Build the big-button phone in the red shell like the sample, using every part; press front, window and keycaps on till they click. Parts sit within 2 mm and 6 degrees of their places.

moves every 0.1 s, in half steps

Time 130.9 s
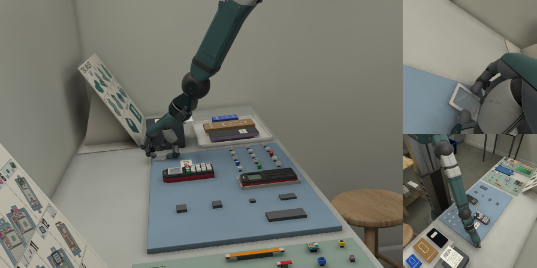C515 R464606593499600498407499538017t517525606i517571608m506543569e545485567

R501488501t500505498m500500497
R501478499m500500497
R509466490500498500500t500506498i501494498m500500497
R523454475500496500500m500500497
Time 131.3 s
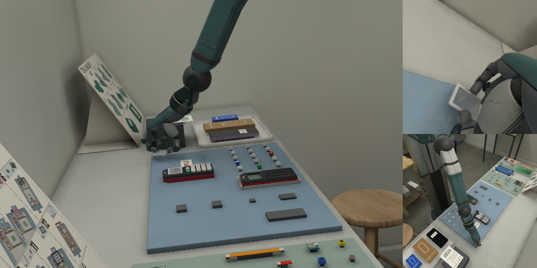C515 R465602592498600498407499537017t517525606i517571608m506543565e542478568

R540456458500494500500
R555470442499494499500
R565484429499492499500m500501499
R569496425500490497500
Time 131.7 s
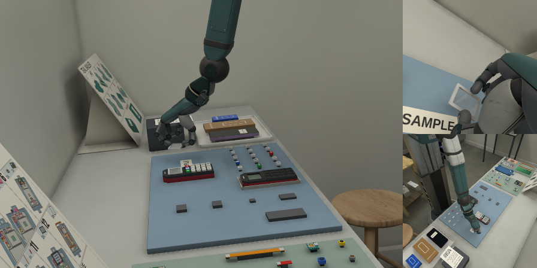C515 R478594578498600498405499532017t517525606i517571608m506544563e536461565

R571500422500488497500
R573502420500488500500
R574502419500486500500
R573502420499486499500
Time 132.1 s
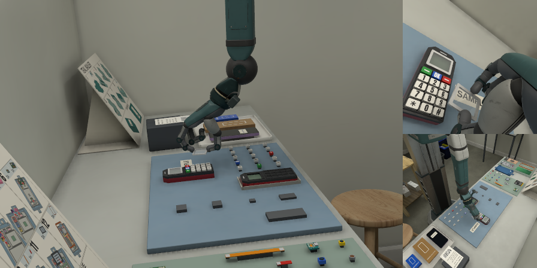C515 R494594561499600499402499522017t517525606i517571608m506544563e534455558

R573502420499486499500
R573502420500484500500
R573500420500482500500
R573500420499482499500
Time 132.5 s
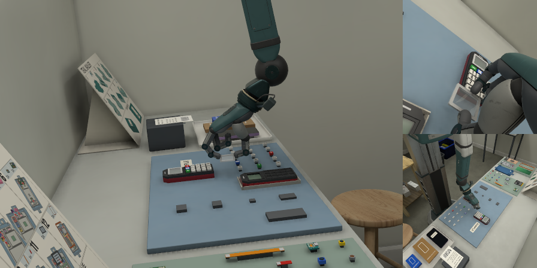C515 R510594544499600498400499510017t517525606i517571608m506544563e532454548

R567508426499482499500
R561518433500482500500
R546526450500486500500
R523528472499492499500
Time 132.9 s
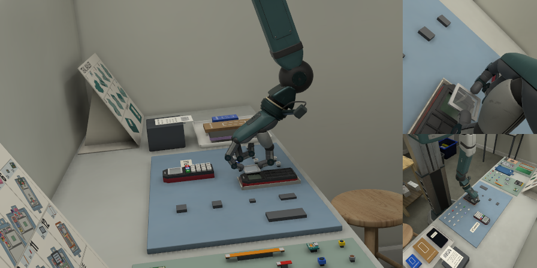C515 R521599532499600498400499498017t517525606i517571608m506544563e532459537

R508522488
hold
R500502497
hold
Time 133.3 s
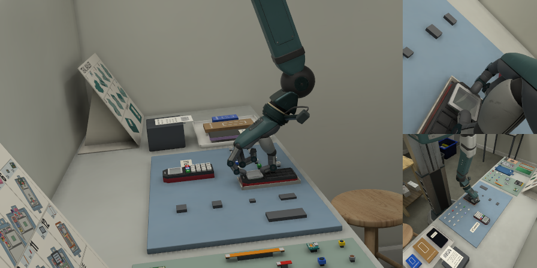C515 R522601530500600498400500497017t517525606i517571608m506544563e533462535

R500500500
hold
R500500503499502501500
R500500503499504501500
R501500501496506502500
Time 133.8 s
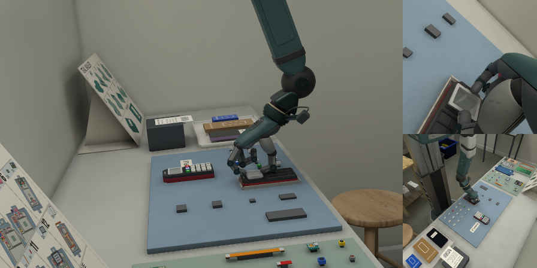C515 R522601531499600497400499498017t517525606i517571608m506544563e533462536

R501500501496506502500
R500504503497504500500
hold
R501502501
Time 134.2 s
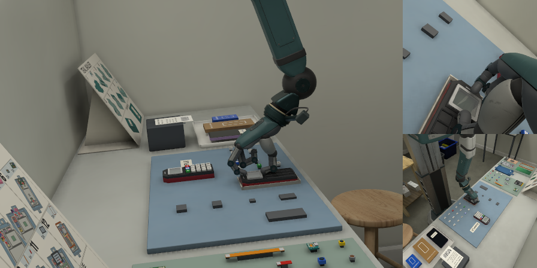C515 R522601531499600495400499502017t517525606i517570608m506544563e533463536

hold
hold
R500500500501498501500
hold
R500502500501498499500
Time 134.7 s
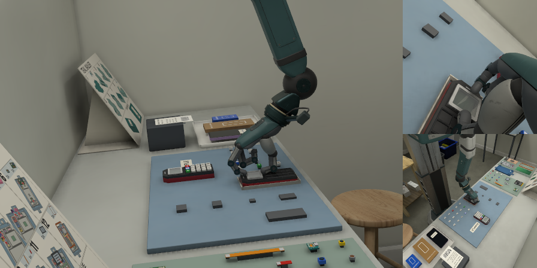C515 R522601531498600495400498501017t517525606i517570608m506544563e533463536

hold
R500500500
hold
Rt501504499i501496499
Rt500501500i500498500
Rt500499500i500501500
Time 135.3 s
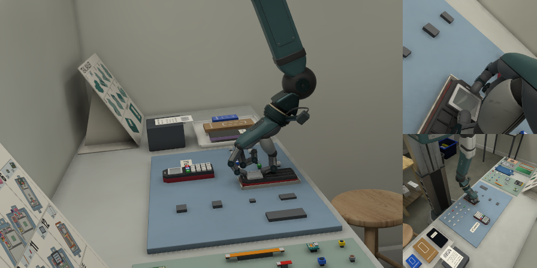C515 R522601531499600496400499501017t517525606i517570608m506544563e533463536

Rt499497500i499503500
hold
Ri500502500
Rt500499500
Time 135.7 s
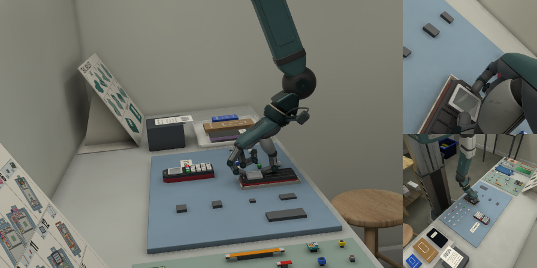C515 R522601531499600496400499501021t516523606i517573608m506544563e533463536

R500492500
R500484500
R500482500m500499505
R500484500t500499500m500498507
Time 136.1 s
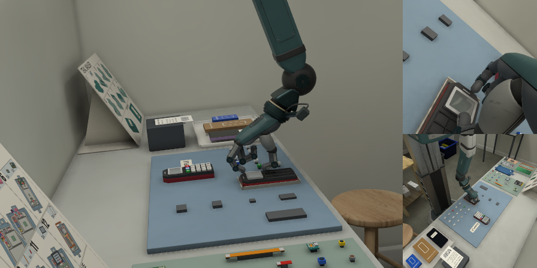C515 R522599531499600496400499501021t516522606i517573608m506544564e533460536

R500490500i500499499m500499509
hold
Rm500501504
Rm500501502
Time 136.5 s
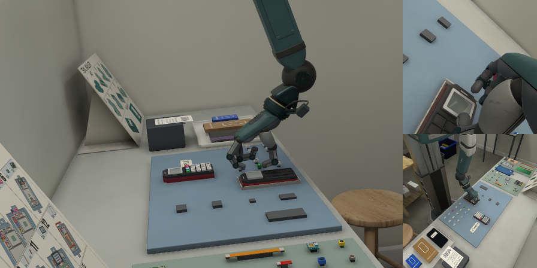C515 R522597531499600496400499501021t517522606i517572607m506543572e533459536

R500500500500500503500t500502500m500500502
R493500499502498504500i500498500m500500501
R484500497503494506500t500503500i500497500
R476500494505492510500t500501500i500498500
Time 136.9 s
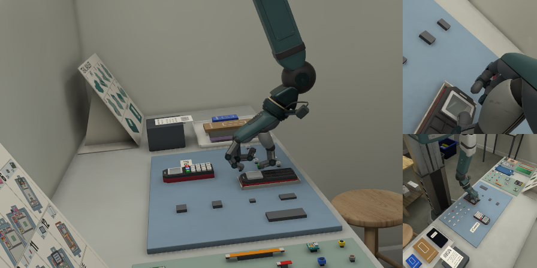C515 R520597531496600497400496498019t517523606i517571607m506543574e533460536

R473502491505492513500t500501500
R481508494503494511500i500499500
R490516496t500499500i500500501
R496522499t500501500i500498500
